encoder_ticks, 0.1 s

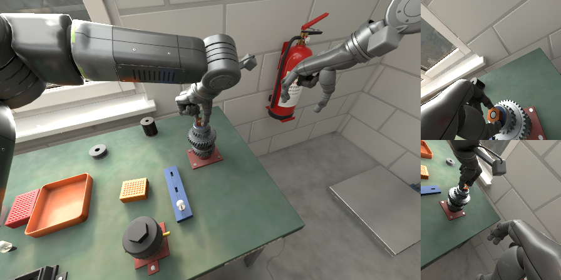R joints 116 39 -80 81 106 -73 -14, 602 -138 233, 0 0 -100, 54 84 0, 63, tips 15 7 124, 24 86 126, 6 86 126, -10 40 66, -21 39 59. L joints 133 20 -114 93 84 -92 114, 581 124 165, -1 1 -100, -68 -73 0, 10, tips 15 -30 124, 15 -65 125, 7 -44 68, -10 -40 61, -21 -40 55. Torso joints 143. Base. Head 10 32. Camera 198 15 478, 69 15 -71, 17 -98 -4
3366,2495,1133,2966,3253,1222,1890,63,15,7,124,24,86,126,6,86,126,-10,40,66,-21,39,59,3566,2272,750,3105,3007,998,3345,10,15,-30,124,15,-65,125,7,-44,68,-10,-40,61,-21,-40,55,143,0,0,2048,2162,2412

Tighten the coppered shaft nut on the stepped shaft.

3366,2495,1133,2966,3253,1222,1890,63,15,7,124,24,86,126,7,86,126,-10,40,65,-21,39,59,3567,2355,767,3188,2940,1118,3161,0,19,-64,108,22,-28,107,7,-44,66,-10,-40,59,-20,-40,54,143,0,0,2048,2162,2412
